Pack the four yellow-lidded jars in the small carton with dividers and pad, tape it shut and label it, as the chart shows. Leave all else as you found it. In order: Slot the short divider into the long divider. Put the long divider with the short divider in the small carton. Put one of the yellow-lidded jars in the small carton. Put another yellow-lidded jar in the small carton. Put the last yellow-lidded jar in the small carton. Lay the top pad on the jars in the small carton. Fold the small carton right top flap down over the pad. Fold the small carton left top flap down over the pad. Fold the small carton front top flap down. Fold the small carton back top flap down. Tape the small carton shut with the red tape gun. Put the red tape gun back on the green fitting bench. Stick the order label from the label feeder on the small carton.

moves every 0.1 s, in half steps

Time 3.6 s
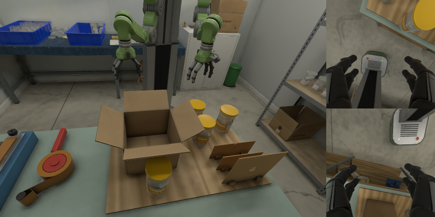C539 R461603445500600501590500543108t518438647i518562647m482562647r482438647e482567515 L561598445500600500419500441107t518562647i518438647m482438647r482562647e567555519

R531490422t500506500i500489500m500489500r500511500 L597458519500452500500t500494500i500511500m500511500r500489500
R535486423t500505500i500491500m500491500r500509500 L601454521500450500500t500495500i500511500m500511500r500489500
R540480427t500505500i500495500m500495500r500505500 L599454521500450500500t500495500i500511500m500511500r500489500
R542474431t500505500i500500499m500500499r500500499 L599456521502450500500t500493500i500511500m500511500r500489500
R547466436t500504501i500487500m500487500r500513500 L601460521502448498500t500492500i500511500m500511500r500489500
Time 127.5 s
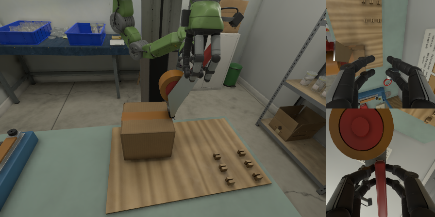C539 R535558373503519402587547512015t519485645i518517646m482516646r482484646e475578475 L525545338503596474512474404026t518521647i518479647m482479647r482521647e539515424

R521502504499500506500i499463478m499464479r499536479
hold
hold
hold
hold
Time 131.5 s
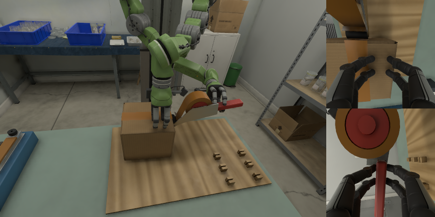C539 R567600378492502400512599501015t519486645i518518646m482515646r482484646e503573468 L505603355500600491513491401026t518521647i518479646m482480646r482521647e531546432

R494528499 Li500498502
R496520500 L500512504
R506520501 L500498502i500498502
R516522502 L500480500
R519508504502500500500 L502452496m500497501
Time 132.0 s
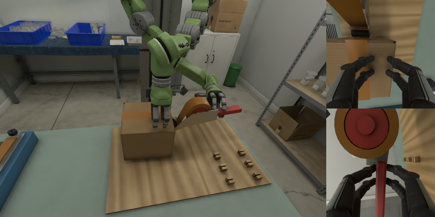C539 R569606377492503400512599502015t519486645i518518646m482516646r482484646e509570466 L504601355501600492513492401028t518521647i518478648m482478648r482521647e531546432

R515488506501500492500 L505426491496500500500i500500499m500500499
R507468507502500480500 L511414487494500499500i500501499m500502499
R503452506505500471500 L514410484492500499500
R498446504504500465500 L514410478490500499500
R498448502504500465500 L515412474490500497500
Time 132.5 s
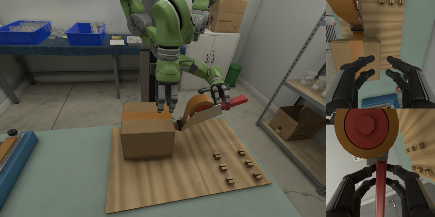C539 R571597378494508401537593505015t519486645i518518646m482516646r482484646e506572468 L508578349501599484513484402027t518521647i518478647m482479647r482521647e532537430

R500452500503500470500 L517414476490500497500
R506452501503500471500 L519414476490500497500
R513450505503500473500t500522488i500461476r500537478 L520416480490500499500
R517446506501500476500 L520418482490500499500
R517446506502500480500 L520422484490500499500
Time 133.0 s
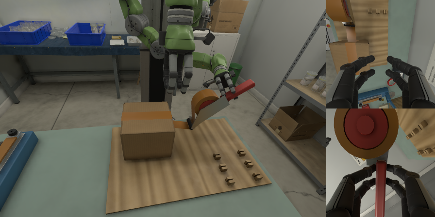C539 R574584379497513401560579508015t519486645i518517646m482516646r482484646e504572469 L514555342503597475512475404027t518521647i518478647m482479647r482521647e533524427

R515446504502500484500 L520426484492500499500
R508450503501500490500 L518434486492500499500
R498456500 L515446490492500499500
R486454500499500506500 L511464495
R478448501497500510500 L508478501498500498500
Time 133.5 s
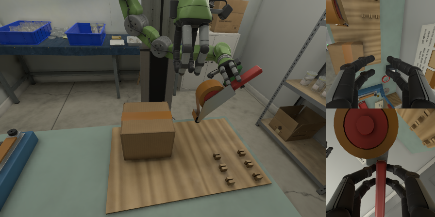C539 R574571378497514401564576509015t519486645i518517645m482516646r482484646e504570469 L519541338503595470512469406027t518521647i518478647m482479647r482521647e535515425

R474448501497500512500 L504490504
R474450499497502512500 L502494504
R478460499497502510500 L502494504
R484472500
R492486503498500504500 L500498504
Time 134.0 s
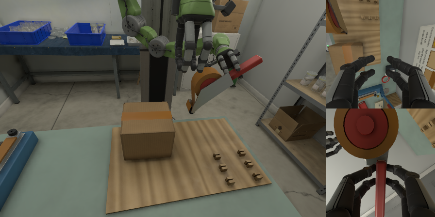C539 R569561377496513401559580508015t519486645i518517645m482516646r482484646e501570469 L520540338503595469512469406027t518521647i518478647m482479647r482521647e535514425

hold
R498498504
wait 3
L496498504
hold
hold
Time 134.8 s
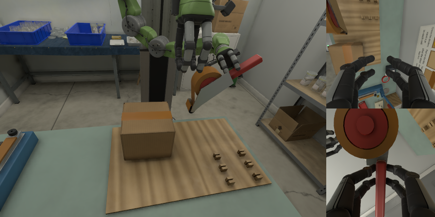C539 R569561378496512401558581508015t519486645i518517645m482516646r482484646e501570469 L519540338503595469512469406027t518521647i518478647m482479647r482521647e535514425

hold
R471494497
R441488493
R408484487500500500500 L496498504
R387480483
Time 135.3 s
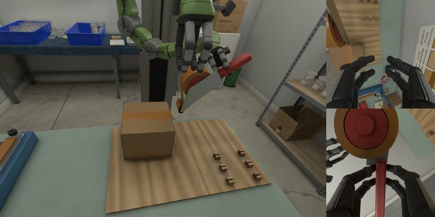C539 R554559375496513401559580508015t519486645i518517645m482516646r482484646e493573470 L520540338503595469512469406027t518521647i518478647m482479647r482521647e535514425

R375480482500500500500
R373480481
R373480481500502498500
R375478480499502494500
R377480478500502486500
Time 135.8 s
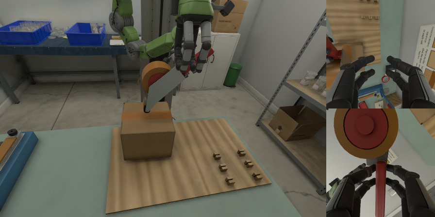C539 R520554368498514401563577510015t519486645i518517645m482516646r482484646e471579476 L519540338504595469512469406027t518521647i518478647m482479647r482521647e535514425

R376480474502502480500
R376482472503502473500
R376480470502502468500 L503500506t500497500i500504500m500503500r500497500
R376480470502502464500 L514516515500500502500t500495500i500506500m500506500r500495500
R378482470504502463500 L525534521502500504500t500495500i500506500r500495500
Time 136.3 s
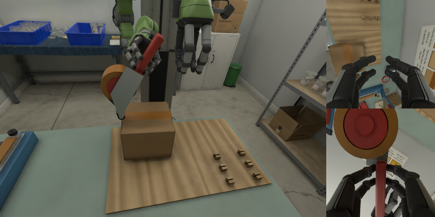C539 R486550359502518402584553512015t519486645i518517645m482516646r482484646e460578483 L520543340503595470512470406019t518518647i518482647m482483647r482517647e536516425

R378482470504502463500e496492498 L531544527503500506500i500502500m500502500r500498500e524540517
R378480470504502463500 L535546528503500506500t500493497i500511495m500511496r500490496e524542519
R378488470506502461500e491504461 L535548528504502504500t500498500i500502500m500502500r500498500e513524511
R378500472507502455500e494508466 L533546526505502505500t500495498i500509497m500508497r500492497e524544517
R380524476508500447500 L531548527t500490496i500515494m500514494r500486494
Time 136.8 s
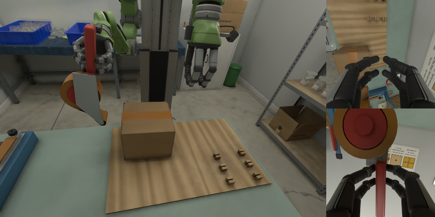C539 R452549350510521403598515513015t519485646i518517645m482516646r482484646e457577477 L529556346498596472513473405003t518511645i518491645m482491645r482509644e543528431

R385542481507500441500 L531546527503500506500t500502501i500497501m500497501r500503501
R394564488507502435500 L531548529505502505500
R400576491508502431500 L534546530505502505500r500507503
R405582493508502431500i500463477 L533546528
R407582493510504430500 L533548528502500504500
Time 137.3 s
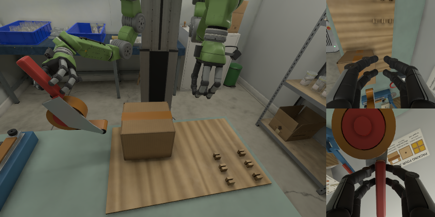C539 R424569346522519404588453511015t519485646i518516645m482516646r482484646e449578471 L537569353493597475513476404011t518514646i518487646m482487646r482514646e549541438

R413582494512512426500 L533548528505500505500
R423578495515522424500 L533546526505502505500
R442570501522534425500t500525488i500464479 L529538523502502504500
R462558504528546430500 L522528518502500504500
R481548508533554436500 L514514513
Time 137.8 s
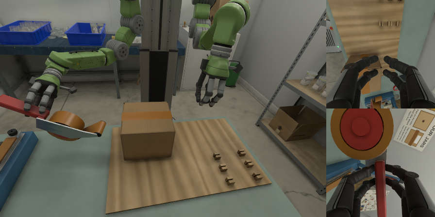C539 R405590345508526404537410478015t518483646i518515645m482516646r482484646e445578468 L543580359489597478513479403012t518514646i518487646m482486646r482514646e554550443

R493536509535558440500
R501530508537558441500
R503526506540560445500e506462479 L500498502
R501526508540562445500
R497526506540562445500
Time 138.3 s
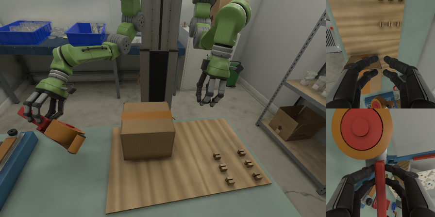C539 R404601347481563424467423445015t518483646i518514645m482516646r482484646e448569466 L544580359489597478513479403012t518514646i518487646m482486646r482514646e554549444

R497536508540562445500
R497542508540562445500t500527486i500466479m500465480
R497556508538560443500
R493564509536558445500
R493568511534552450500
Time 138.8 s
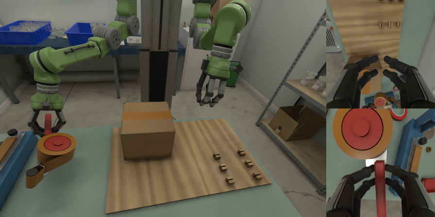C539 R402619350489593464412474460015t518483646i518515645m482515646r482484646e441557446 L544580359489597478513479403012t518514646i518487646m482486646r482514646e554550444

R495562509527546457500e451466423 Le500496496
R497558506518534468500
R497556506514522478500
R498550504505512489500
R502546504
